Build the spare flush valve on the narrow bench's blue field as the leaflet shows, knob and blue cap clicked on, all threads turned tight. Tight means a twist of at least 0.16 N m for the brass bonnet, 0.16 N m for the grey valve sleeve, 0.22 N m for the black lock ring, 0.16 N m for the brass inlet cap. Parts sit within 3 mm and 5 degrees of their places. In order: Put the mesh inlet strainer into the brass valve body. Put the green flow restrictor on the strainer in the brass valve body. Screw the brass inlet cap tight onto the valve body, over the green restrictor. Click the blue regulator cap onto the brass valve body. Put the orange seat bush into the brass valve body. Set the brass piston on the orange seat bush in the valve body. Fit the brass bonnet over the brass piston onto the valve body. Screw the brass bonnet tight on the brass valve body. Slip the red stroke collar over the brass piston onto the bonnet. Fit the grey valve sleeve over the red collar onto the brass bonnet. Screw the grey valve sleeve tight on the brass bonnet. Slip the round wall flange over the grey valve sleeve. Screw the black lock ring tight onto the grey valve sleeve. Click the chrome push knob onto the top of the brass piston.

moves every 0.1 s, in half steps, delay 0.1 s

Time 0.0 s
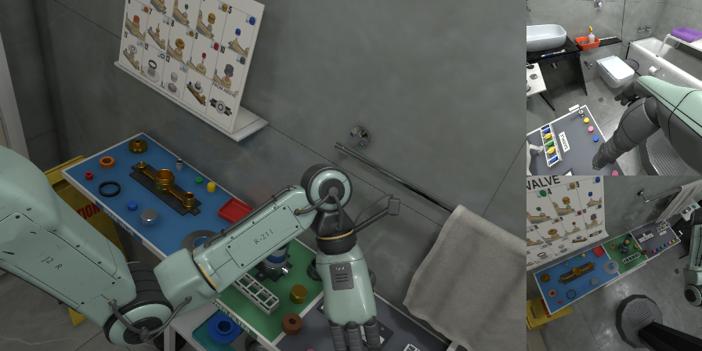C539 R567677373545589510493515401115t519487648i527625649m505626650r484626645e470659363

hold
Rm500498500
Ri497500500m500477498r500488501
Ri495500500m501448482r500451492
Ri493500499m502437455r502430465
Rm502455450r503442438
Rm502482466r503474446
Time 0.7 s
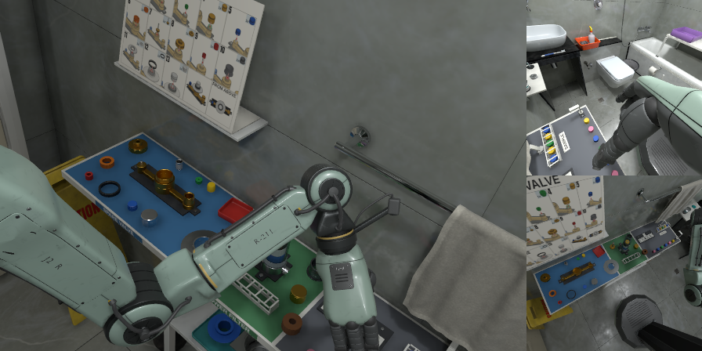C539 R567677373545589510493515401083t519487647i520622650m507557608r486553609e470659363

hold
Rm500499492
Ri500501500r500500498
R493498510499494498500t500503501i500497500
R482496524499484496500t500507501i500493500
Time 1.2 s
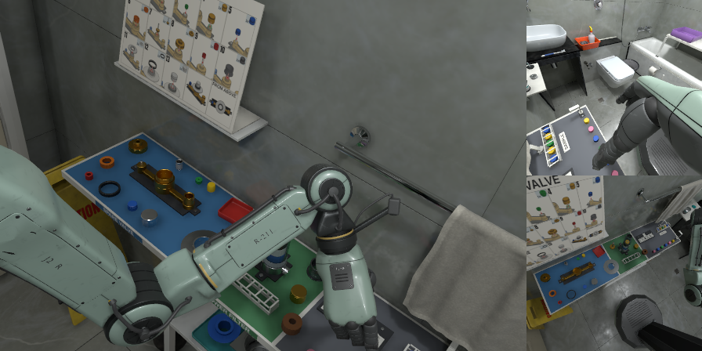C539 R567677374545589511495514401080t520488648i520620650m507553590r486548580e469659363

R463492546498478494500t500510501i500491500
R444488567498476492500t500511500i500491500
R435488580498476492500t500510500i500490500
R434492583498476492500t500510500i500490500
R433492581500476494500t500510500i500490500
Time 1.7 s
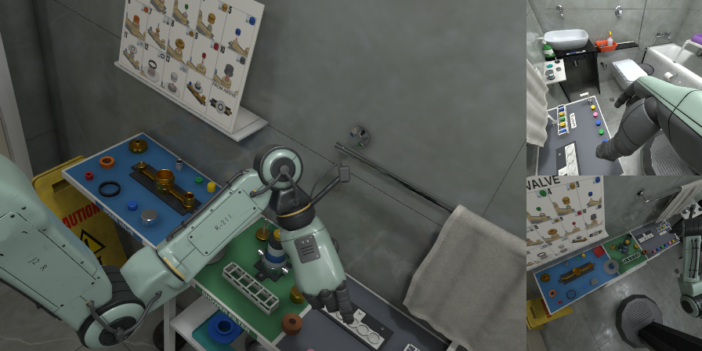C539 R554674391547586518516512402057t520503649i520605650m507552590r486548580e459663363

R433494579500478494500t500511500i500490500
R433494579500478494500t500511500i500489500
R433494581501478496500t500510500i500490500
R434494583501478496500t500510500i500495500
R436496582501478496500t500499500
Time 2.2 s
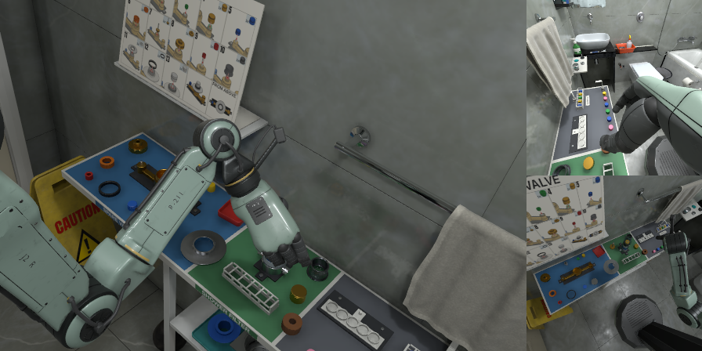C539 R535672413548583528537510408033t520519649i520589650m507552590r486548580e448665365

R436498582501476498500t500513498i501484497m500500498r500501498
R435496580501476498500t499500500i500498500m501500500r500501500
R436496582501476498500t500503500i499502500
R438496584501476498500m500500501r500500501
R439496586501476498500
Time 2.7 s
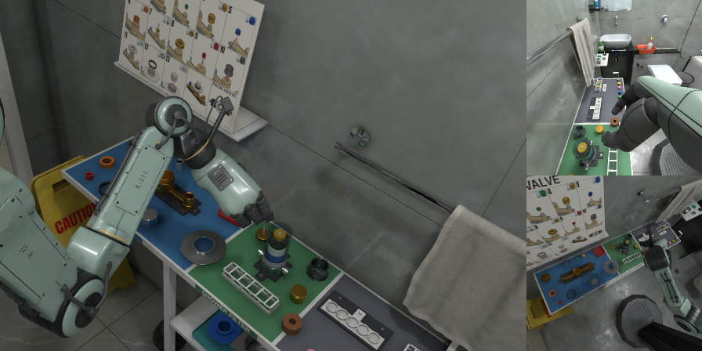C539 R515671439543581539558508419026t519525649i520587650m508552590r486549580e441665369

R439494586503474497500
R441494585503474497500
R443494586501474498500
R446494588501474498500
R446494588501474498500
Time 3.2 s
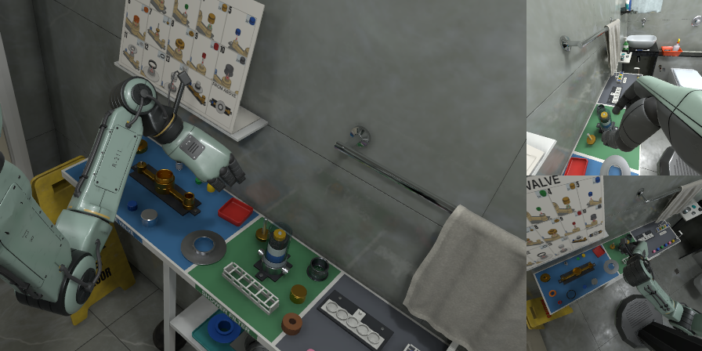C539 R500669461537580548575506434026t519525649i520587650m508552590r486549580e438663375

R446494588501472498500
R449492591501470498500
R451492591502470499500
R453492592502470499500
R460492586501472498500
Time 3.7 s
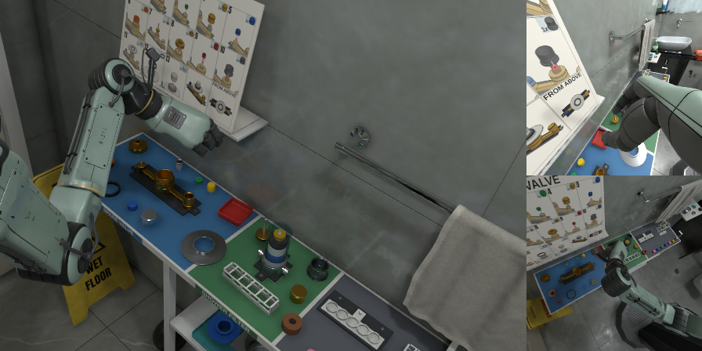C539 R483667489523579557591504458026t519525649i520587650m508552590r486549580e434658388

R467492574501476498500
R475494559502480499500
R484494546502484499500
R488494539502486499500
R488492541504486499500
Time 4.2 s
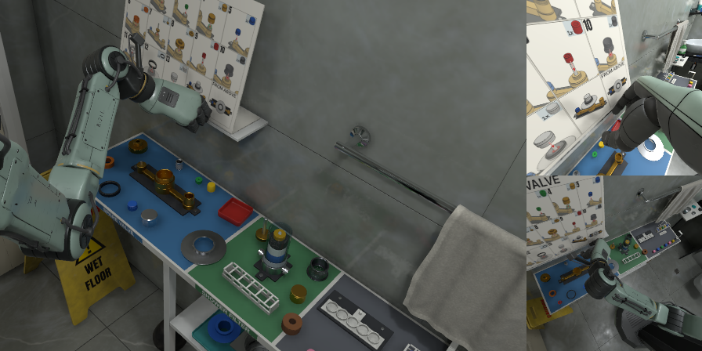C539 R475666504514578561597503475025t519525649i520586649m508552590r486549580e433655395

R492494546502486499500i500501501
R491498544500486500500i500502501
R492498552504484499500i500503501
R496496561504482499500i500505501
R500498568504480499500
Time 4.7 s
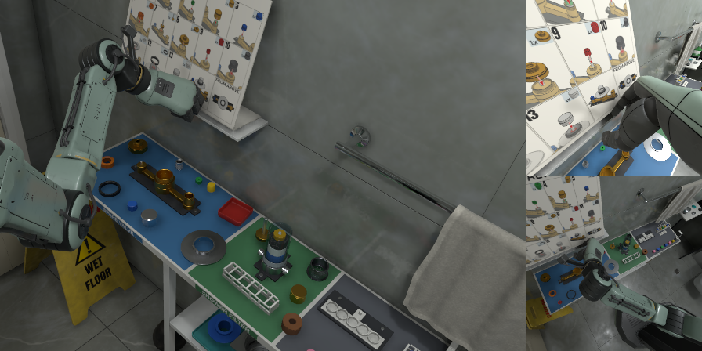C539 R470663512508578562599502484022t520525649i520579648m508552589r486549580e432652399

R503502572504480499500i499511502
R504496580506478498500i498515503
R508492587506476498500i498520504
R511494590504478499500i497526505
R513492598506478498500i496533506
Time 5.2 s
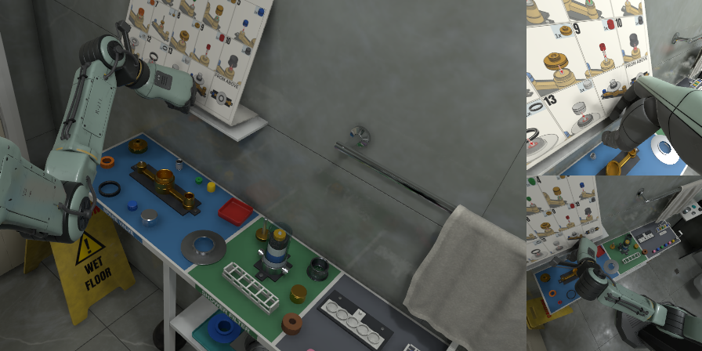C539 R466663517502579561600502495015t520525649i522567645m508552589r486549580e432651401

R510518520498502501500t500503500
Ri495540506
Ri496537503
Ri496541503
Ri496542502
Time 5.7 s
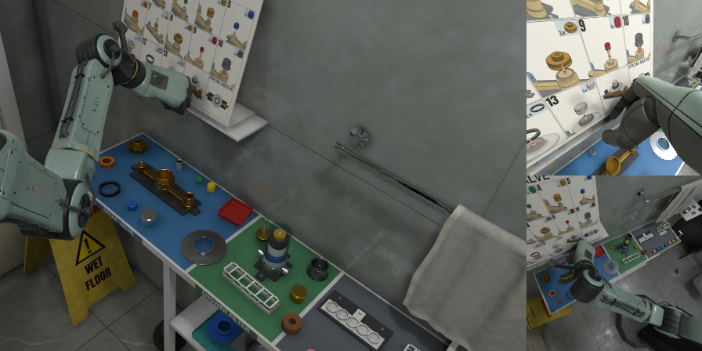C539 R464665517502580560600502494015t520528649i521572648m508552590r486549580e431651401

R527506522i496542501
R524506518i496544500
R524504518502498499500i496546500
R525504516i496545499
R527504515
